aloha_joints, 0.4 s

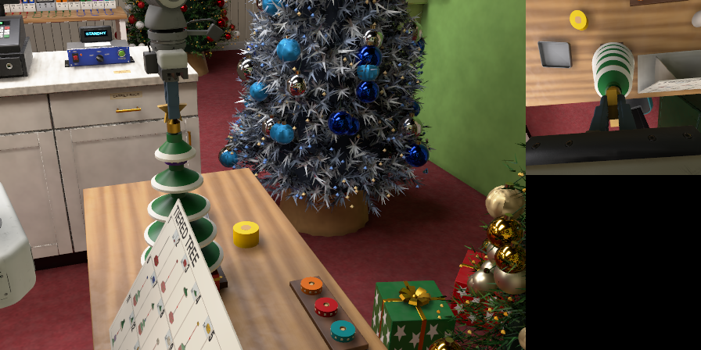R joints -2 8 119 0 53 -164, 472 14 1114, 0 0 -100, -24 -97 0, 11. Torso joints 572. Camera 83 -911 1429, 49 77 -41, 84 -54 0
[-0.035, 0.146, 2.079, -0.001, 0.917, -2.861, 0.10, 0.572]

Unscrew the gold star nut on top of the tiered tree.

[-0.035, 0.147, 2.081, -0.001, 0.914, -2.854, 0.39, 0.572]
